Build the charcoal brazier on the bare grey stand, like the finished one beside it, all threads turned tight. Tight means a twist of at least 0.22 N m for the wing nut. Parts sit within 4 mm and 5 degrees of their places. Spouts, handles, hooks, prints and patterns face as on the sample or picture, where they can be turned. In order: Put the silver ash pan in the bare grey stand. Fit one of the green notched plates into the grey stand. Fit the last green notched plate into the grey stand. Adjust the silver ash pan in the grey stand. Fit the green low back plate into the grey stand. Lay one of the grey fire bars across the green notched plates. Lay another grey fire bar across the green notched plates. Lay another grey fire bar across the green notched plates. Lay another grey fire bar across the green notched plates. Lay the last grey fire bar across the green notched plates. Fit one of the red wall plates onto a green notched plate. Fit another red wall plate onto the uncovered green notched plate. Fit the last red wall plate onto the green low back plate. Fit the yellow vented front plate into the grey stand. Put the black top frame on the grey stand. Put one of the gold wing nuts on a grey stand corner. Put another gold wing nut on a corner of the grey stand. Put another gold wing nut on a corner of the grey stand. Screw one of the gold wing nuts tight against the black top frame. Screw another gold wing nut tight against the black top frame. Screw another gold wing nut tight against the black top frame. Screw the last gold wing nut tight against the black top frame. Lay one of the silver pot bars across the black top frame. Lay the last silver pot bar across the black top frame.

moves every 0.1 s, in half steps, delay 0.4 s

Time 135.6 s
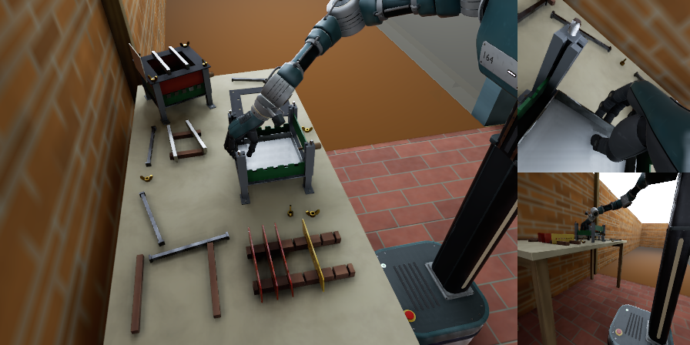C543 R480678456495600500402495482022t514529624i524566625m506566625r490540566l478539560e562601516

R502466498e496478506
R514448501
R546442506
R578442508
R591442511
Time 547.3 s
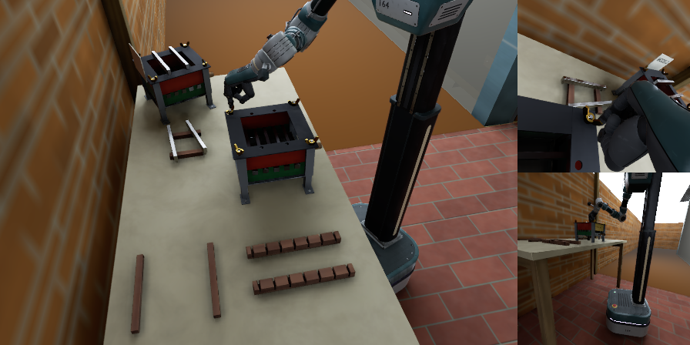C543 R476652482485599504404484523000t521544580i515559627m506544575r490540566l478539560e533628551

R494470502i507472486
R500458494
R507462491i504486492
R503478492i499506503
Ri498512505
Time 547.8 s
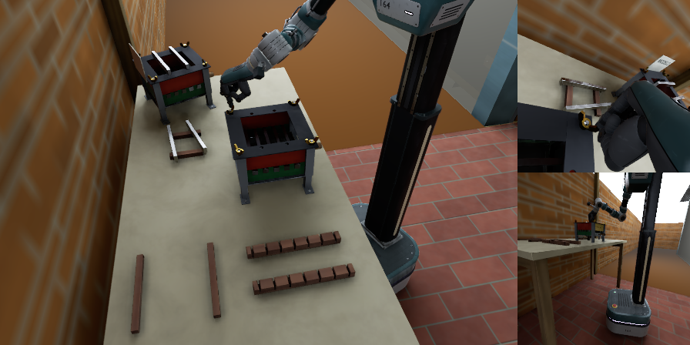C543 R473651483486599504404485522000t521544580i517546624m506544575r490540566l478539560e532626552

R500498500i498512505
hold
Ri500501501
Ri500499500
R505496488i500501500e490496495
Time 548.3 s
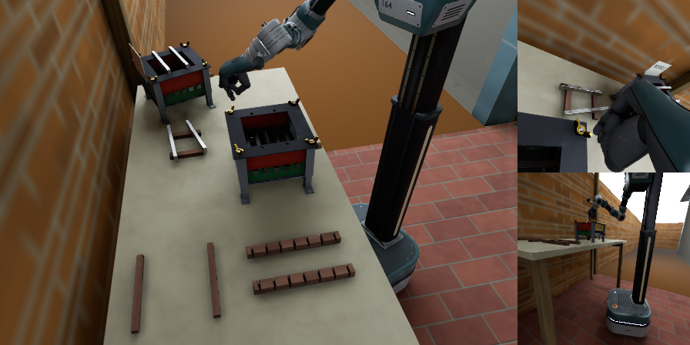C543 R474645481486599503403486521000t521543581i519541622m506544575r490540566l478539560e529626550

R506490470500496500500e486500479
R510488449500492500500e483508459
R516490427500490500500i499502501
R517492413500488500500i499502501
R518494405500488500500
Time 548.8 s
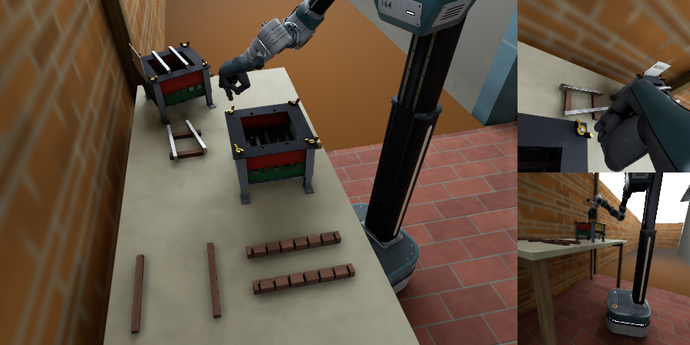C543 R474644480486599503403486521000t521544580i518546624m506544575r490540566l478539560e529626550

R520496405500488500500
R520496405500486500500e486504425
R518496407500486500500e486498429
R517498411500488500500e492498431
R516504425498490500500e499498444
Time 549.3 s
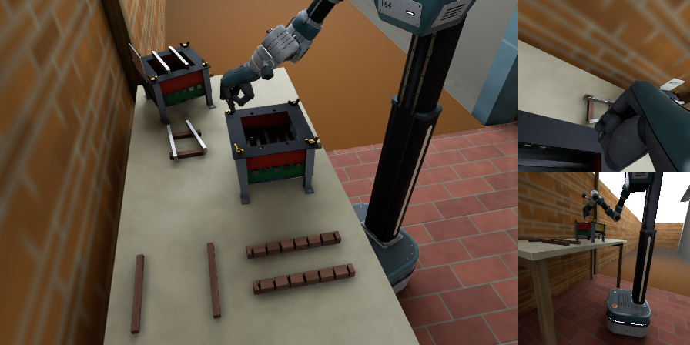C543 R477642459486599502402486511000t521544580i517547624m506544575r490540566l478539560e524629533

R512508447498492500500
R508508471
R505504488
hold
hold
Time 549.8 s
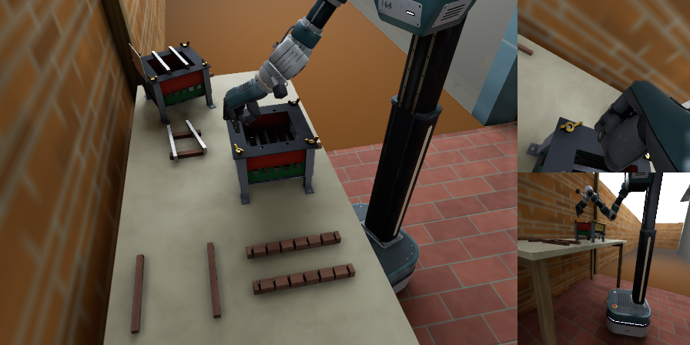C543 R481643436486599501401486501000t521544580i517547624m506544575r490540566l478539560e522629514

R493506489
R484514481
R482522478
R484526481500500502500
R491528487
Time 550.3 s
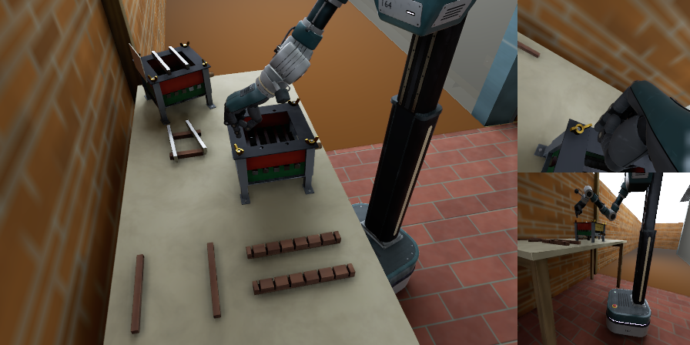C543 R481644434486599500401486500000t521544580i517547624m506544575r490540566l478539560e523630511

R500524498
R509514515
R516504525
R524500524
R533500519
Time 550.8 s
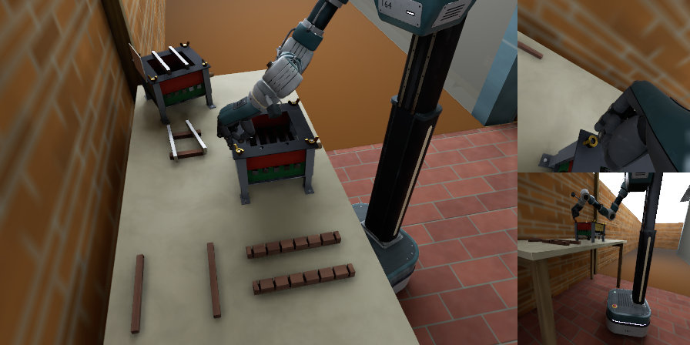C543 R477649429486599500401486500000t521544580i517547624m506544575r490540566l478539560e523629508

R538500507e505506508
R537500495
R528500480i500497499
R517498469
R503498464i501497499
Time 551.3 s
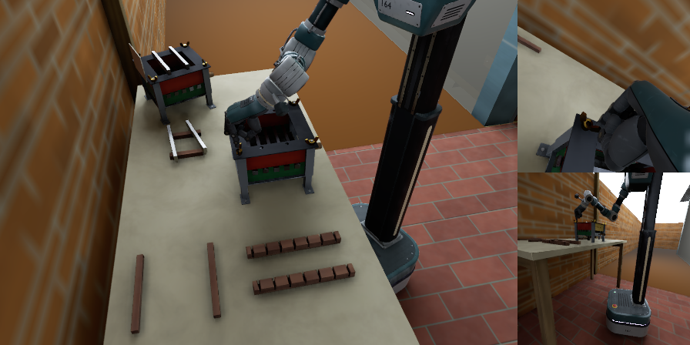C543 R482651434485599500401485500000t521544580i517550625m506544575r490540566l478539560e526631513

R491500463
R478500470i500499500
R472498480i499500500
R468498493i500501500
R469500506i499503501
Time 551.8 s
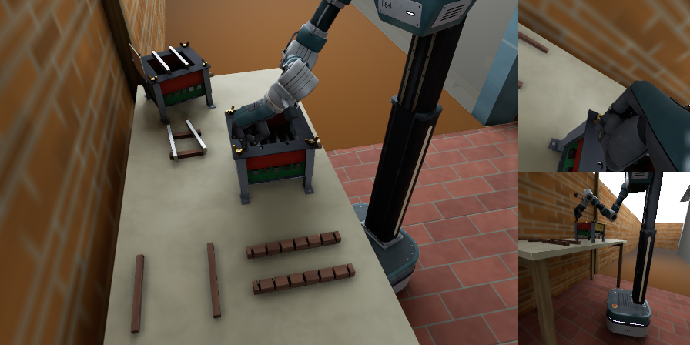C543 R485652429486599500401486500000t521544580i518546624m506544575r490540566l478539560e527632509

R478500520i500502501
R490498527i499505502
R503500532i499503501
R515500533i499504501e499502534
R526500530i499504501
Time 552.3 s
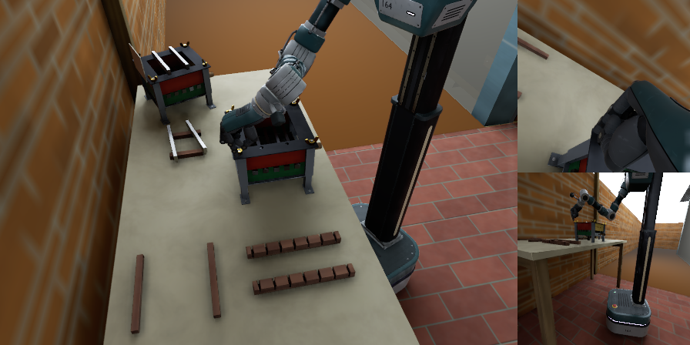C543 R478652426486599500401486499000t521544580i518544623m506544575r490540566l478539560e524630505

R534500521i499504501
R540500507i499504501
R537500493
R528500478
R518500471
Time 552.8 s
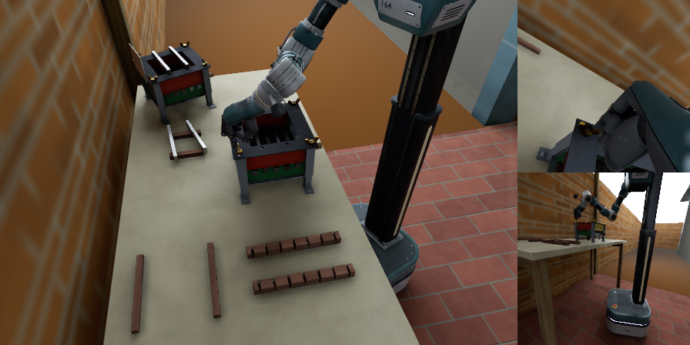C543 R479652434485599500401485500000t521544580i517548625m506544575r490540566l478539560e524631513

R505500466i500499500
R493500463
R480498468i500499500
R470498475
R467498491
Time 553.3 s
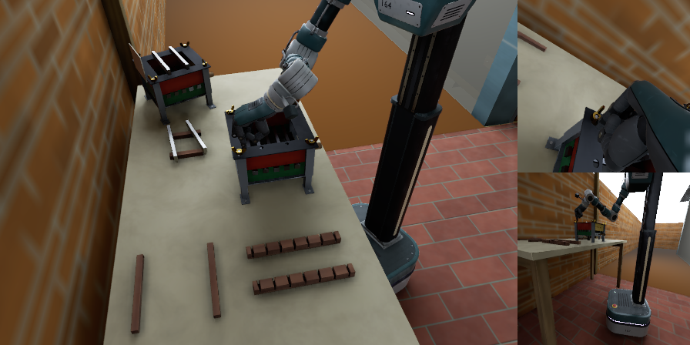C543 R486652431486599500401486500000t521544580i517550625m506544575r490540566l478539560e527632511

R469498506
R476500518
R486500525i499504501
R496500520e492496519
hold
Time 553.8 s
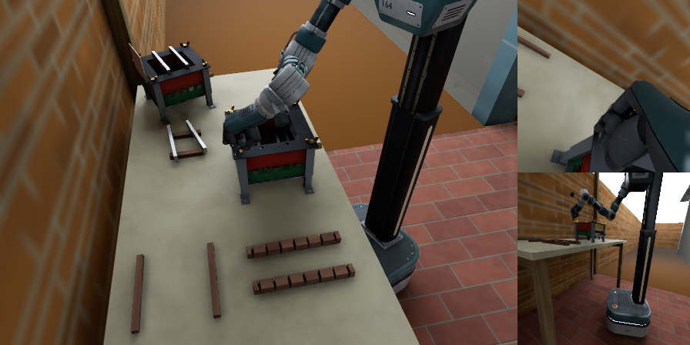C543 R479652425486599500401486499000t521544580i518546624m506544575r490540566l478539560e525630505

Ri499505501
hold
R504498502
R509498515i499506501
R516500525
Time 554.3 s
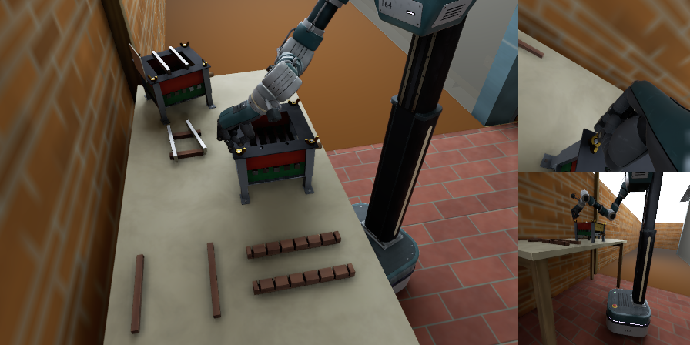C543 R476652429486599500401486500000t521544580i518546624m506544575r490540566l478539560e523630509

R526500528i499506502
R534500521i499506501
R538500507
R537500495i500500499
R530500482
R518498471i500498499
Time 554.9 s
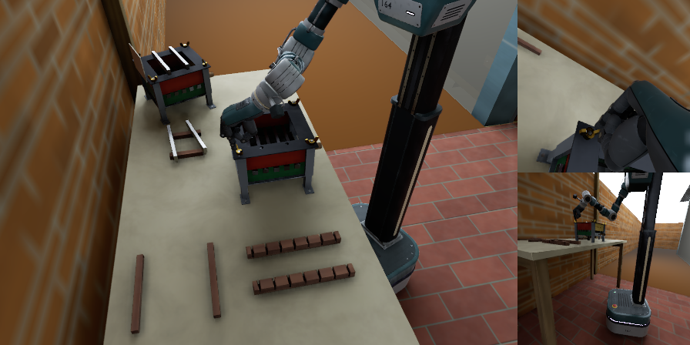C543 R479652433485599500401485500000t521544580i517550625m506544575r490540566l478539560e524631513

R505498464
R493498463i500499499
R480500468
R470498475e482488480
R467498489e479488492
